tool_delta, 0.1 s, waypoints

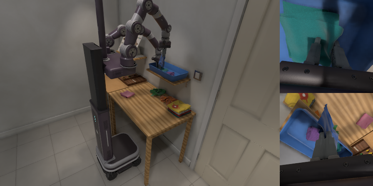R 216 393 1338, 1 100 5, -100 1 3, 3. L 218 613 1604, 9 100 1, -54 4 84, 27. Base. Camera 951, 1 50 86, 100 -2 0

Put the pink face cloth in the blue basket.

R499500500500500501497 L500497502499499500493 B501500500
